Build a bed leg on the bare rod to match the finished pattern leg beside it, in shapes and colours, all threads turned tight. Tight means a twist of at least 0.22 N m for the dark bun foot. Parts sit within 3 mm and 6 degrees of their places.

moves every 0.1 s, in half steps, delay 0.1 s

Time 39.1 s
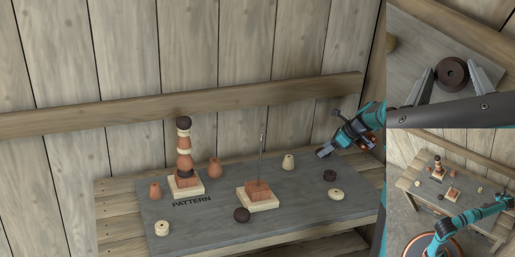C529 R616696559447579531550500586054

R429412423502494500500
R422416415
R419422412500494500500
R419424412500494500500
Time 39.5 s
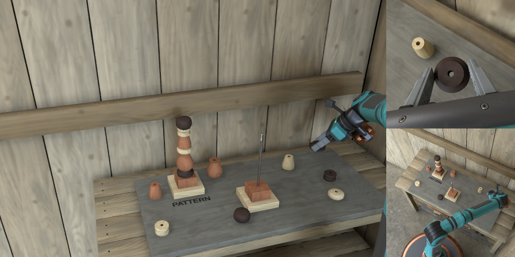C529 R604682547446579530548500588054

R417424413500490500500
R418424412500488500500
R421420412500486500500
R420420412498482502500
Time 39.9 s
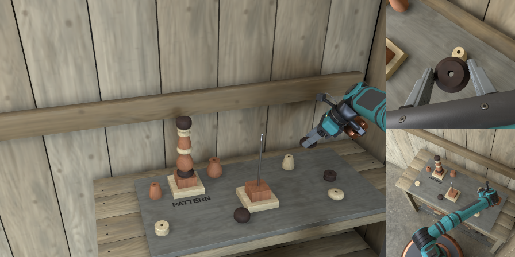C529 R590669532445579527543499590054

R422418412500480502500
R421418413499476502500
R422416412500472500500
R422416411500468500500
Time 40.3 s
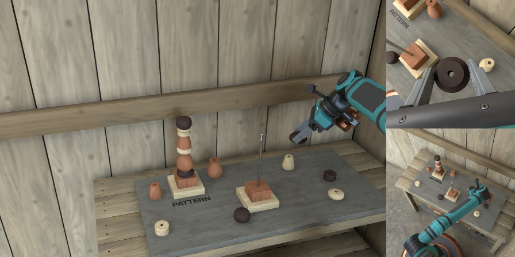C529 R576655517442579520532500595054

R424416414500464500500
R427418418499464502500
R439428429499468502500
R452444443499476502500
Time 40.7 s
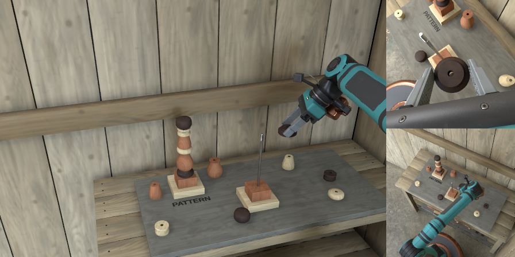C529 R563641502439579508512499599054

R472466466499484502500
R487482484
hold
hold
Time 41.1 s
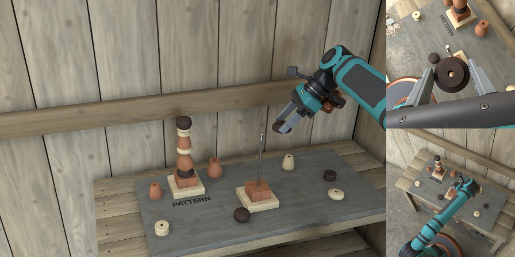C529 R558636497439579502503500600054

hold
hold
R500498497
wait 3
R480500497
R455500497
R434502499
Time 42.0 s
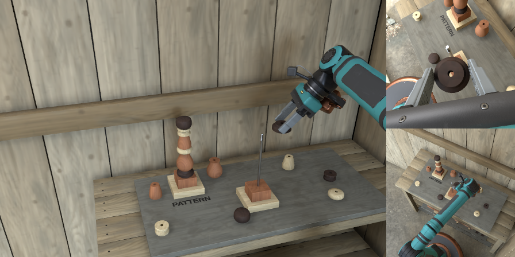C529 R558636497438579502503500600054

R428502499
R444508498
R465516497
R487524498
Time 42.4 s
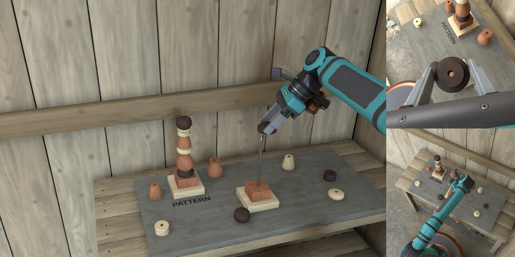C529 R546637497439579502503500600054

R496532499
R498550499
R501572498
R501592498
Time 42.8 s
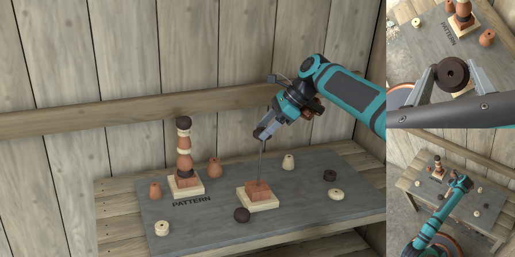C529 R544643497438579502503500600054

R501600498
R501604498
R500604497
R501604498
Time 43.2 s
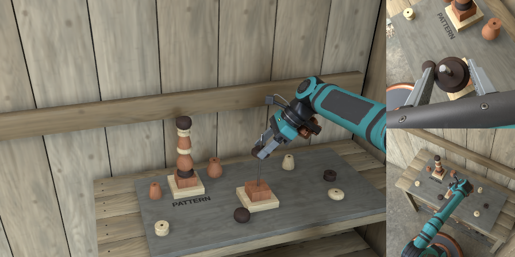C529 R544659497438579502503500600054

R501602498
R501594498
R502582497
R501560496
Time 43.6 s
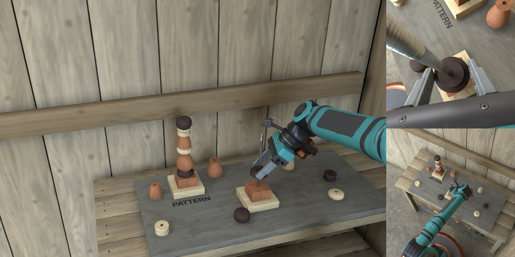C529 R544678497438579502503500600054

R501540498
R501520498
R501508498500500500526
hold
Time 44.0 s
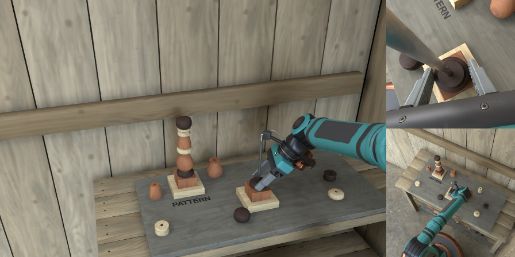C529 R544687497438579502503500600054

hold
hold
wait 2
R506474505500496503500
R517454515500490507500
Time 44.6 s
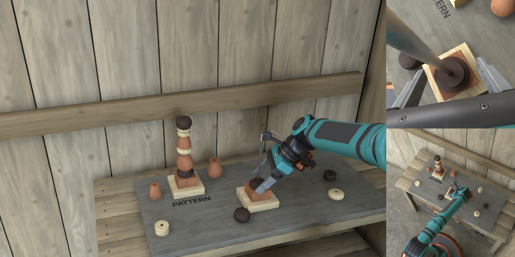C529 R545687497438579502503500600080

R538444543500486513500
R547454571501486516500
R522472596499488517500
R480486604499490514500
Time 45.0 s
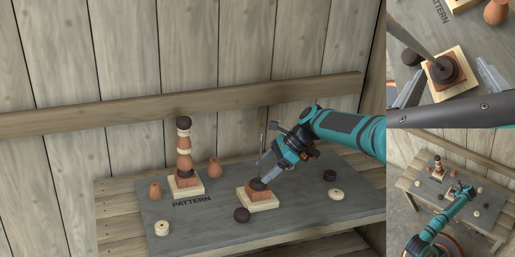C529 R549679503434575498496500600080

R433498595500492510500
R404504582501494506500
R387508565502496504500
R380510557500496503500
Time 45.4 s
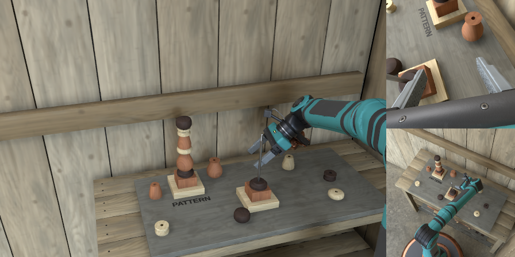C529 R542678520429570493491500600080

R384512549
R390514541499496502500
R407518529502496501500
R427518517502494501500
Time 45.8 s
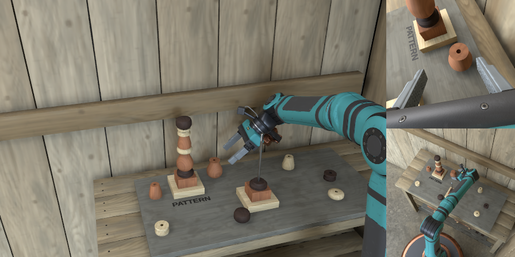C529 R522681529429570491488500599080

R458512508
hold
R497498497
hold
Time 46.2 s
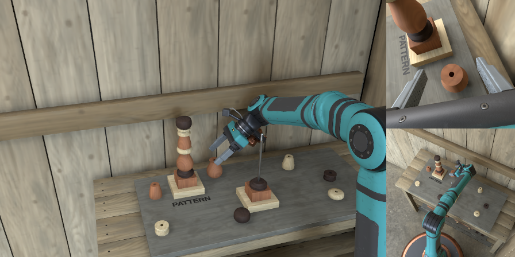C529 R512684532429570490485500599080

hold
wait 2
R503496500
hold
hold
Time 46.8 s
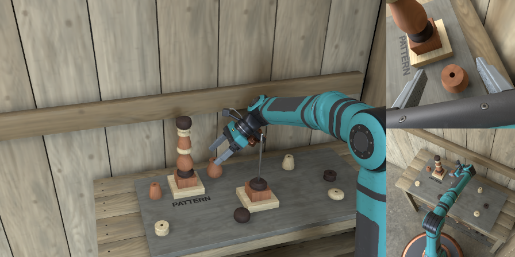C529 R512683532429570490486500599080

hold
R503522497
R500550497
R500574497
R499578499
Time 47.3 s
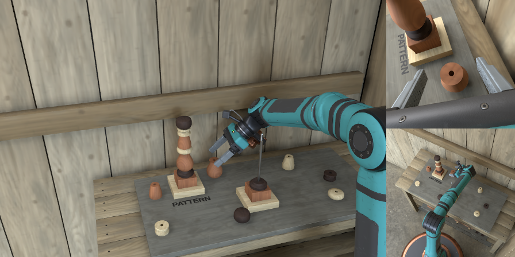C529 R513687532429570490486500599080

R501562496
R501540499
R501516496
R501504499
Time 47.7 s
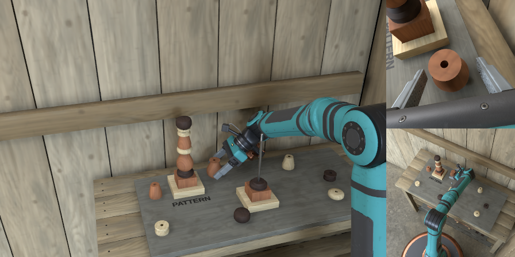C529 R512699532429569490486500599080

hold
R501498499500500500460
R501496499500500500460
R501496499500500500460
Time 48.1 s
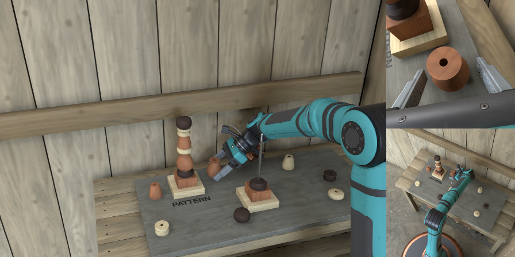C529 R512700532429569490486500599074

hold
R503492497
R505470494500496500500
R509442490500492500500
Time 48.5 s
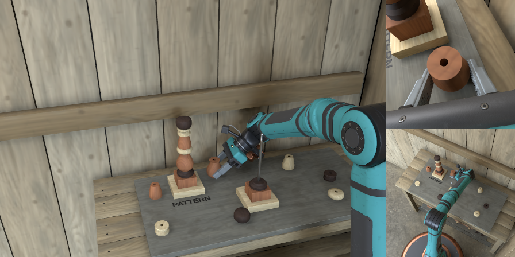C529 R512700532429570490486500599054

R520408478500488500500
R530386468500486500500
R539374457500488500500
R544374454500490500500
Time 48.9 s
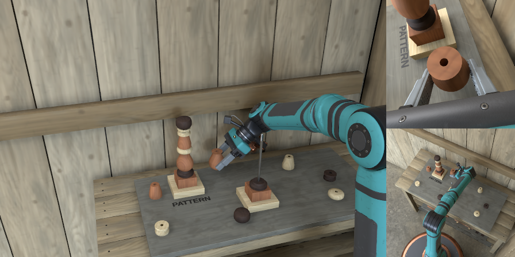C529 R515687529430570486480500598054

R547376450499490501500
R549376449499490501500
R551378446500488500500
R552380444500488500500
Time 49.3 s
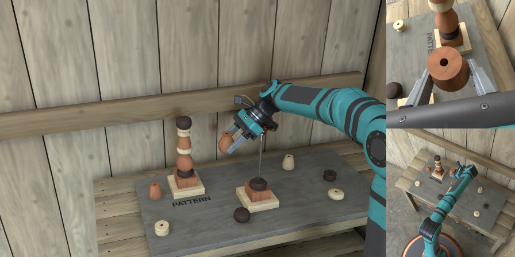C529 R522666521431570482474500597054

R556382439500486500500
R559388436500486500500
R567398427498482501500
R570414420498480501500
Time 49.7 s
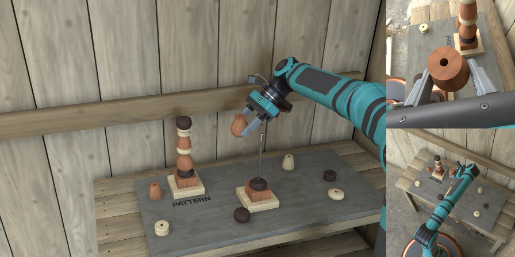C529 R532646511432570477467500594054

R566444423498476501500
R556474433500478500500
R534494457500484500500
R517500478
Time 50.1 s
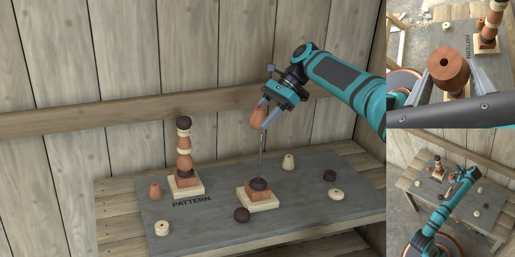C529 R543634498435569468456500590054

hold
hold
hold
hold
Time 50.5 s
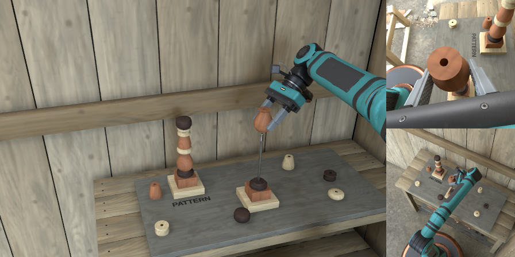C529 R545635496437570466453500588054

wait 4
R499510498
R499520498
R501532497
R501540497
R501560497
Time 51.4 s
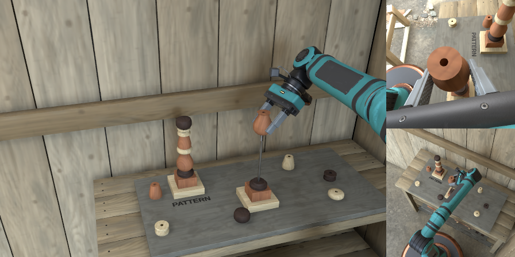C529 R545638496436569466453500588054

R501582497
R501600497
R501608497
R501610497
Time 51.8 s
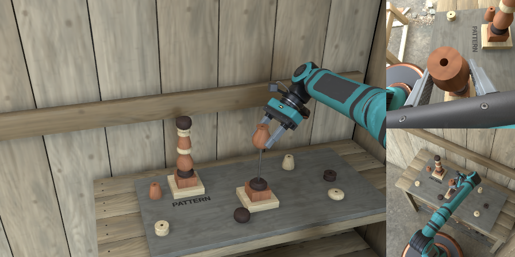C529 R545651496436569466453500588054

R502608499
R502602499
R502592499
R501570497
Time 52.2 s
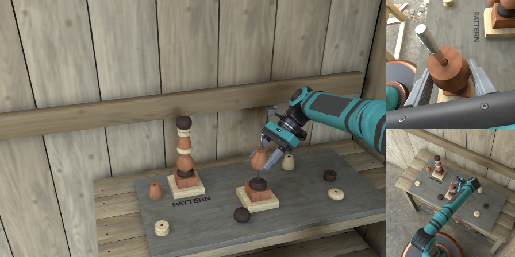C529 R545670496436569466453500588054

R501546497
R501522497
R501508497500500500526
hold
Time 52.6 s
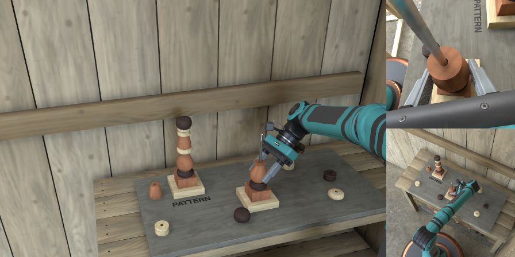C529 R545680496436569466453500588054

R502498499
hold
hold
hold
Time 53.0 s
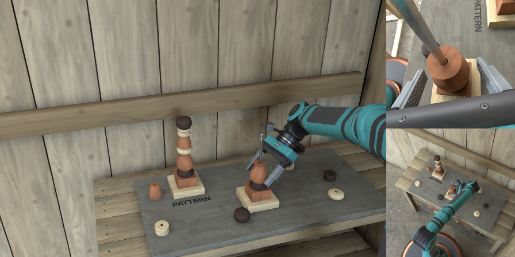C529 R545680496436569466453500588080

R524500507503492496500
R549502515504484495500
R575506519505472493500
R583508516505462493500
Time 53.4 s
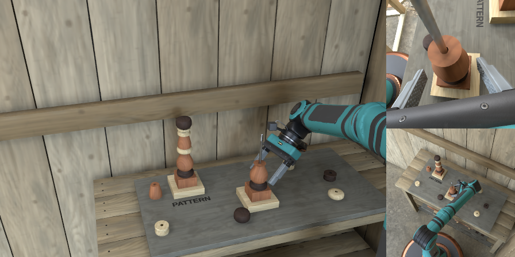C529 R550681498440571464448500585080

R581510507505456491500
R576512499506454492500
R571514493506452492500
R568514491507452495500
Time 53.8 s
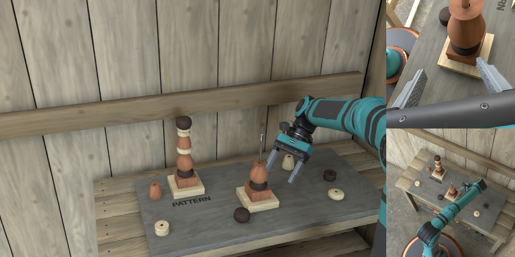C529 R563683499453575453429500570080

R568514493508452495500
R570514494508454494500
R570514495506454494500
R571514495507454495500
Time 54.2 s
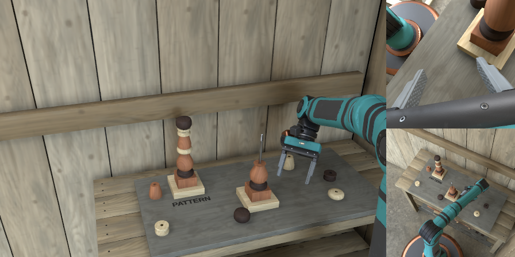C529 R575686498470578445412500547080

R572514496507452497500
R574512496509452496494
R576512496510452497500
R577512496510454498500
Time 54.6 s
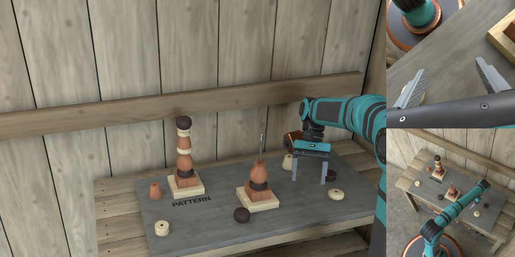C529 R588688498488581443402500521074

R578512496508454498500
R579514498508454498500
R580514500508454499500
R578516499508454500500
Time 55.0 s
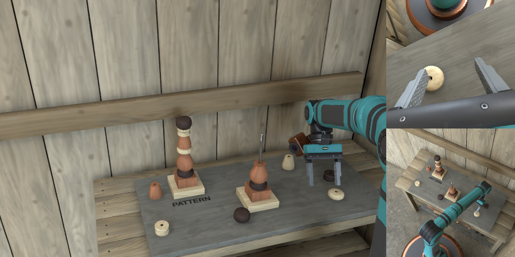C529 R601691498503584446400500493074

R565520500508460500500
R547522499506468501500
R526516500
R512508500503492501500
